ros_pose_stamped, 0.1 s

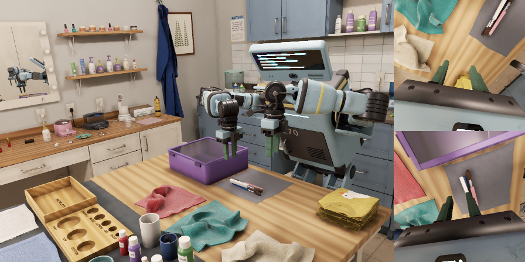R 519 -69 147, -1 0 -100, -100 9 1, 31. L 563 183 239, 5 -2 -100, -97 -25 -4, 49. Base. Camera 1397 818 619, -60 -75 -27, -77 64 -7
right_pose: {position: {x: 0.5194, y: -0.0693, z: 0.1465}, orientation: {x: 0.676, y: -0.737, z: -0.002, w: 0.004}}
right_gripper: {position: 0.0309}
left_pose: {position: {x: 0.5625, y: 0.1833, z: 0.2387}, orientation: {x: -0.791, y: 0.611, z: -0.025, w: 0.006}}
left_gripper: {position: 0.0491}
base: {forward: 0.0000, left: 0.0000, turn_left: 0.000}

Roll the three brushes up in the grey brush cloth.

right_pose: {position: {x: 0.5236, y: -0.0789, z: 0.1447}, orientation: {x: 0.696, y: -0.718, z: -0.002, w: 0.005}}
left_pose: {position: {x: 0.5554, y: 0.1561, z: 0.2220}, orientation: {x: -0.745, y: 0.667, z: -0.009, w: 0.003}}
left_gripper: {position: 0.0441}
base: {forward: 0.0000, left: -0.0002, turn_left: 0.000}
